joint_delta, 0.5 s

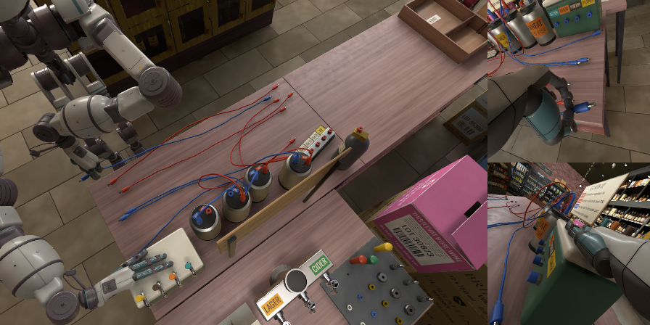R joints 104 21 -71 33 137 -67 -84, 980 -95 111, 9 46 -88, 21 86 47, 34, tips 73 128 92, 38 176 121, 6 189 127. L joints 121 13 -109 130 57 -101 153, 492 -96 70, 2 -16 -99, -86 -51 7, 0, tips 26 -46 134, 33 -65 136, 9 -55 81. Torso joints 412. Base. Camera 1188 134 1184, -30 27 -91, 58 81 4

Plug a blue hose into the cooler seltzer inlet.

R488490503478499498467499t501499500i500498502m502497500 L500501500495500503495500t499489494i497510494m500500498 T499 B500500500
